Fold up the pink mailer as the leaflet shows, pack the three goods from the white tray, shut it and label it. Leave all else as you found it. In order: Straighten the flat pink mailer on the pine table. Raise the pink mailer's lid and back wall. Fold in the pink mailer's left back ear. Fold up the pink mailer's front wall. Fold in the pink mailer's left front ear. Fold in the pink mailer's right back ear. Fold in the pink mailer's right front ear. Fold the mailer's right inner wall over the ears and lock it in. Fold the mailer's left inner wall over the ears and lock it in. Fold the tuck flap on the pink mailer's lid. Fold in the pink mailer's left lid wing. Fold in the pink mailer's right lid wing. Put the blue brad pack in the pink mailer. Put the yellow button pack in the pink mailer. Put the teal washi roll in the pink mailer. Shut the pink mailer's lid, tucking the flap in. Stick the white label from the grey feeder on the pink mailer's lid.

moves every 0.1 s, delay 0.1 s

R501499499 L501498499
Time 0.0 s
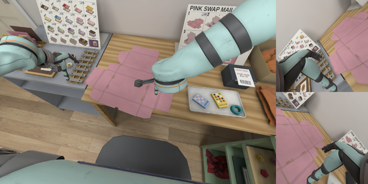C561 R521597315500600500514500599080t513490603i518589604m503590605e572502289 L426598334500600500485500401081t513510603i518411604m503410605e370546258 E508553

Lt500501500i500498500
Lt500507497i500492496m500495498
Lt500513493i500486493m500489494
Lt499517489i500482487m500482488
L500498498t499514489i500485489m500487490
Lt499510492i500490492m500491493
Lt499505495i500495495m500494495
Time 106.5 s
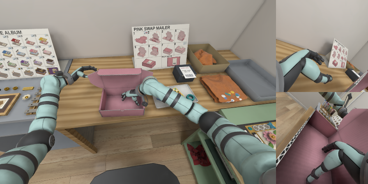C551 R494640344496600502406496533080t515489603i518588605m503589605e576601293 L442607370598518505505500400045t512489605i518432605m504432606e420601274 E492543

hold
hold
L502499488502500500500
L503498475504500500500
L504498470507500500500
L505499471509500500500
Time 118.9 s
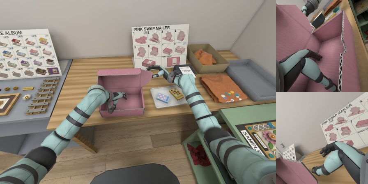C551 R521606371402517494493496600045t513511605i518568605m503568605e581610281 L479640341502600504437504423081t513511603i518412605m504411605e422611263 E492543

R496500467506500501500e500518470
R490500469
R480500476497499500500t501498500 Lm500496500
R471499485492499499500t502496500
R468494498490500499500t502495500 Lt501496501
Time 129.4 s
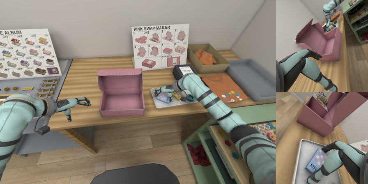C551 R545638350500600499411500545080t512490603i518586605m504588605e601601278 L438614312509599510435514426081t513513602i517410604m504408604e392606232 E492543

Rt500507501m500495500
Ri500496500m500495500
Rt500505500i500496500m500495500
Rt500499500i500501500m500495500
Rt500504501i500499500m500499500
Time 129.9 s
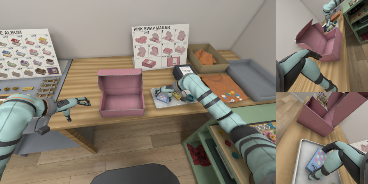C551 R545638350500600499411500545072t513496604i518581605m504581605e601601278 L438614312509599510435514426081t512513602i517410604m504408604e392606232 E492543

Rt500510502i500496501
Rt500516501i499491501m500498500
Rt500514501m500496500
Rt500512501m500495500
R501495499
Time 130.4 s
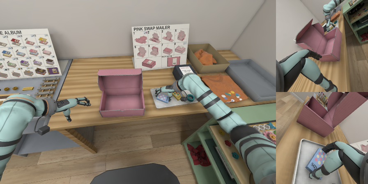C551 R545638350500600499411500545070t513499605i518581605m504582605e601601278 L438614312509599510435514426081t512513602i517410604m504408604e392606232 E492543

R501490499i500492501
R500482500
R500478499
R500485499
R500494499
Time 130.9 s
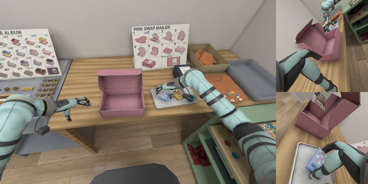C551 R545631350500600500411500545070t512499605i518581606m503581605e603598280 L438614312509599510435514426081t512513602i517410604m504408604e392606232 E492543

hold
R500498499
R498494497500501500500
R492479490500507500500e503498499
R486466482501513500500e507495498
R486469475501517500500e510495495 L499498498
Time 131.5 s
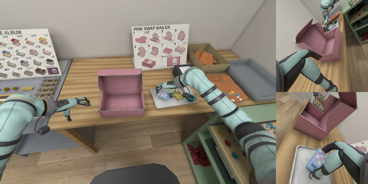C551 R543627348500600499413500549070t512499605i518581606m503581605e604597280 L438614312509599510435514426081t512513602i517410604m504408604e392606231 E492543

R488479471500518500500e509498492
R490485469499519500500e507501492 L500499499
R491487469499519501500
R490490471499518501500
R487492475500518500500
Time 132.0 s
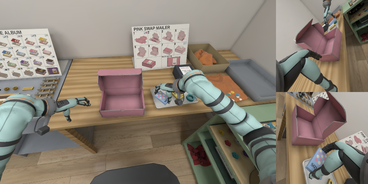C551 R537616333500600500434500575070t512499605i518581606m503581605e609596276 L438614312509599510435514426081t512513602i517410604m504408604e392606231 E492543

R482494482500519500500
R476497489499519500500
R468499494499518500500e462512521
R460499498499518500500e450514523
R454499500500519500500
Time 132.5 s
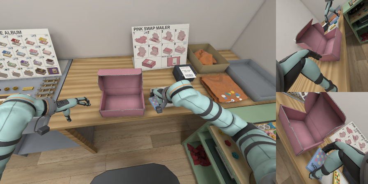C551 R525614325500600500464500593070t512499605i518581606m503581605e598600282 L438614312509599510435514426081t512513602i517410604m504408604e392606232 E492543

R451499502501518500500
R450499503501515500500
R451499504500511501500
R450500506500506501500
R449500509e458483515
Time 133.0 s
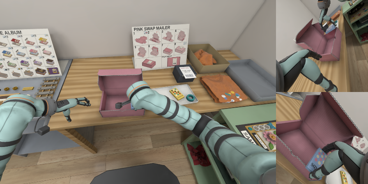C551 R499614327500600500493500600070t512499605i518581606m503582605e566604291 L438615312509599510435514426081t512513602i517410604m504408604e393606231 E492543

R449501511e466469525
R453504513e471462526
R462512515e475471516
R472522514e480485504
R486537509e491500497
